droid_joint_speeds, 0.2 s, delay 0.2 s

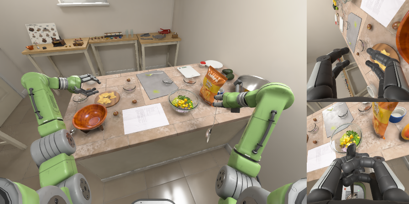R joints 31 -20 93 63 77 -129 124, 544 -328 221, 64 19 -74, 3 -97 -23, 0, tips 19 16 124, 18 -15 93, -18 -20 97, -18 9 125. L joints 34 27 60 29 97 -117 -24, 675 348 230, 60 -61 -52, -36 38 -85, 42, tips 19 29 147, 18 -29 147, -18 -29 147, -18 29 147. Torso joints 711. Base. Head 0 45. Camera 114 1 650, 71 0 -70, 0 -100 0

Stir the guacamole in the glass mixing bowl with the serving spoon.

[0.00, -0.02, 0.01, 0.01, 0.01, -0.01, 0.01, 1.00, 0.000, 0.000, 0.000, 0.000, 0.000, 0.000, 0.000, -0.005, -0.010, 0.000, 0.000, 0.000, 0.00, -0.03, 0.03, 0.01, 0.01, -0.01, 0.01, 0.67, 0.000, 0.000, 0.000, 0.000, 0.000, 0.000, 0.000, 0.000, 0.000, 0.000, 0.000, 0.000, 0.000, 0.000, 0.000, 0.00, 0.00, 0.00]
